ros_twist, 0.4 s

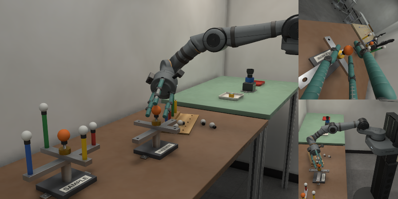R 642 106 951, -9 93 -35, -4 35 93, 54. Base. Camera 327 1143 1253, 30 -92 -24, -95 -31 0

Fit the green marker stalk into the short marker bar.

twist: {linear: {x: 0.004, y: -0.038, z: 0.049}, angular: {x: -0.06, y: 0.00, z: 0.00}}
gripper: {position: 0.054}
cmd_vel: {linear: {x: 0.000, y: 0.000}, angular: {z: 0.000}}
